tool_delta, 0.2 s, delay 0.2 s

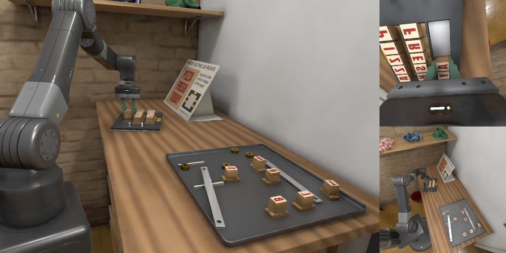R -268 327 1184, 0 100 -1, -100 0 -4, 29. Base. Camera 365, 1 31 95, 100 -5 0

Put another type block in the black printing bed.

R500500500500500500511 B500500500
